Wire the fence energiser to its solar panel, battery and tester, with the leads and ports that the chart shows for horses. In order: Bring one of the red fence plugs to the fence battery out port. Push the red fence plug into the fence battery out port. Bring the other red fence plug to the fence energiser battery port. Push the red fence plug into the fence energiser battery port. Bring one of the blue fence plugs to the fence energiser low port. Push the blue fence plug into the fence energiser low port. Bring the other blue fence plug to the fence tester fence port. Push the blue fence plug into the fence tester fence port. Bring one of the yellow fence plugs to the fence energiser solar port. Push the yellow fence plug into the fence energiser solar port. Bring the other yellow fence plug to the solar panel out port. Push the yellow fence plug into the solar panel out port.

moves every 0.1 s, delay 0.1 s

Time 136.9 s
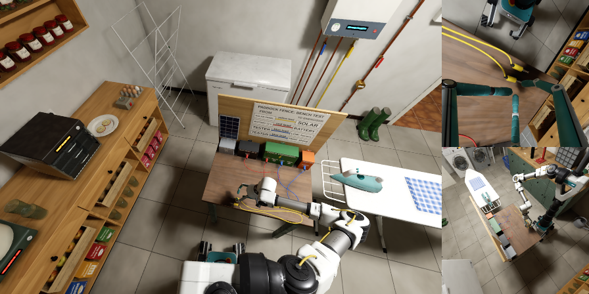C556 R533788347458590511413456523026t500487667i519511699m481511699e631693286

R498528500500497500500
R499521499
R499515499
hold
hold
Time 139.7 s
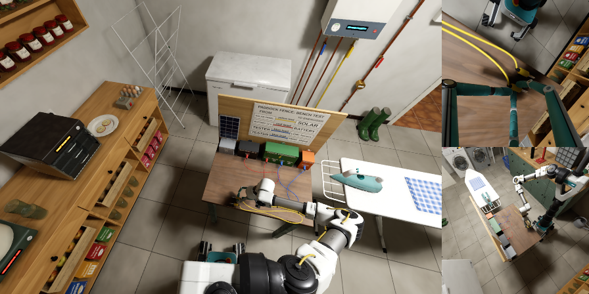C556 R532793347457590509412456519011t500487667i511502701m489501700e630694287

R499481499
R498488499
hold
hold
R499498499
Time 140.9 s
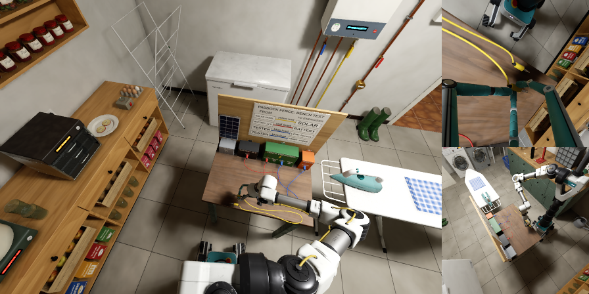C556 R534787348457590509412456519011t500487667i511502701m489501700e632691287

R534488523500515500500
R536492522500521500500
R534495520500524500500
R532498519500526499500
R531499518500527499500
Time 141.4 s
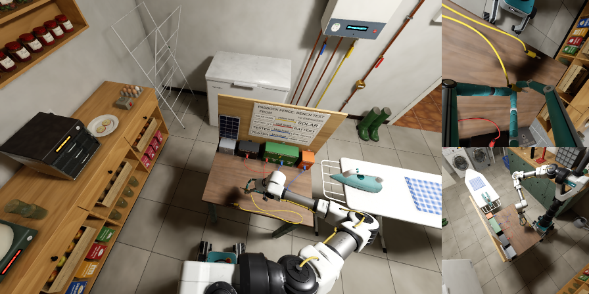C556 R546783357459590517417456535011t500487667i511502701m489501700e635687282

R530500518501527499500
R530500518501527500500
R529500518501527500500
R528499518501527500500
R528500518500528500500e502501494
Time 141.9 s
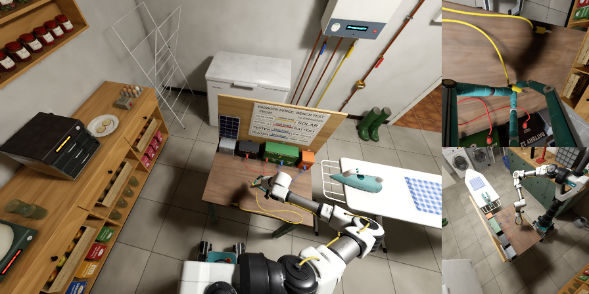C556 R559783365468590530434456562011t500487667i511502701m489501700e637688277

R529500518500528500500
R529499518501528500500
R529499518501527500500
R528500518501527499500
R528500519500527499500
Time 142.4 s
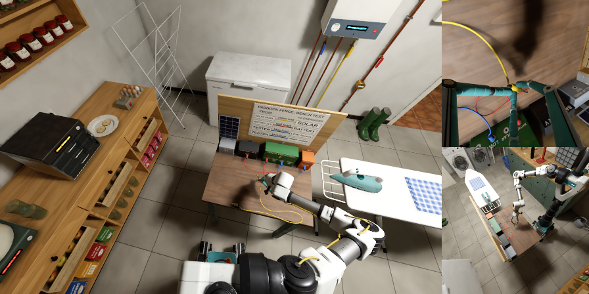C556 R571784373481590539461456581011t500487667i511502701m489501700e637689276

R528500519500527500500
R528500519500527500500
R528500520501527500500
R529501521501527499500
R529503526501526499500
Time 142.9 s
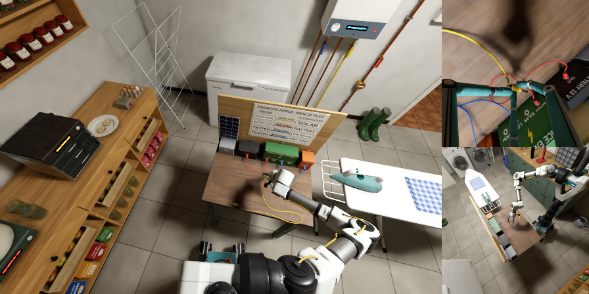C556 R583784381495590543491456590011t500487667i511502701m489501700e635693277

R528508530500524500500e486511520
R524512533500519500500
R518514533500514500500
R512512527
R507509520
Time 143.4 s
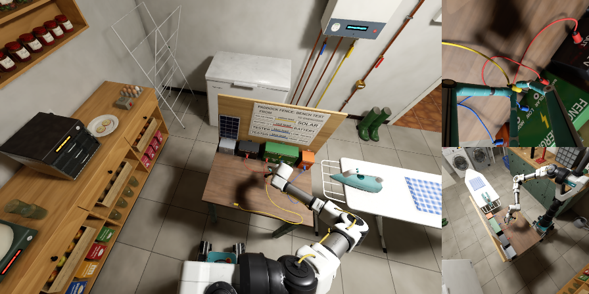C556 R594788392508590543518456588011t500487667i511502701m489501700e630697284

R503505511
hold
hold
hold
hold
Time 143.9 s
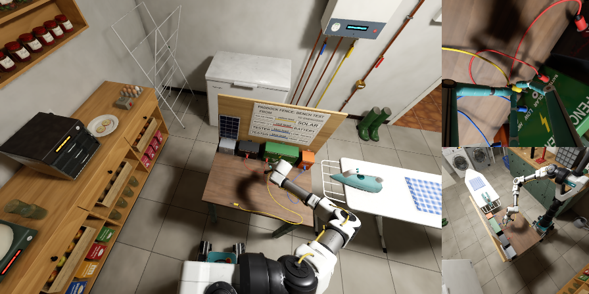C556 R596790398510590543520456588011t500487667i511502701m489501700e627699287

R499499499
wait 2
R500498503
R502498507500499500500
R504497514500498500500
R505497517501497500500
R504497518
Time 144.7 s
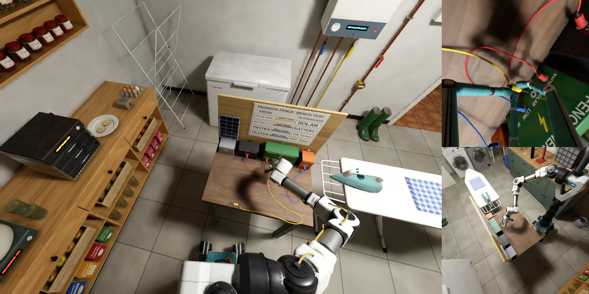C556 R597790400509590543519456588011t500487667i511502701m489501700e626699288

R503498515
R502498512
R501498509
R501498506
hold
